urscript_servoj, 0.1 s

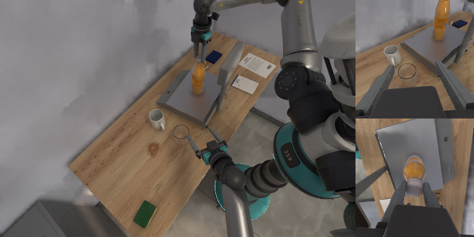R joints 26 119 -36 101 -66 79 140, 247 -497 339, 1 -1 -100, 55 -83 1, 31. L joints 66 32 -89 130 -144 37 -145, 302 -153 271, 21 -85 -47, -97 -24 0, 80. Torso joints 299. Camera 389 118 893, -1 -50 -87, -99 12 -6
servoj([0.4568, 2.0789, -0.6253, 1.7667, -1.1462, 1.3800, 2.4433]) # right
rq_move(155) # right
servoj([1.1539, 0.5638, -1.5618, 2.2620, -2.5106, 0.6509, -2.5247]) # left
rq_move(1) # left
set_torso([0.299])

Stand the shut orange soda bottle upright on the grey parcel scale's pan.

servoj([0.4610, 2.0782, -0.6365, 1.7701, -1.1478, 1.3714, 2.4413]) # right
rq_move(179) # right
servoj([1.1542, 0.5622, -1.5616, 2.2611, -2.5104, 0.6520, -2.5243]) # left
